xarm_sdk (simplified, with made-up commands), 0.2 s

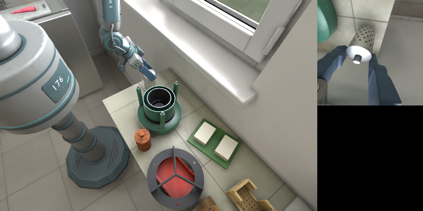R 458 217 941, 48 25 -84, -46 89 0, 58. Camera 568 -368 1510, -6 55 -83, 100 9 -2
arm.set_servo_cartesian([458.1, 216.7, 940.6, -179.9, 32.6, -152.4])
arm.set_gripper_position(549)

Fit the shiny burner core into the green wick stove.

arm.set_servo_cartesian([458.9, 216.3, 964.7, -180.0, 32.6, -152.5])
arm.set_gripper_position(505)
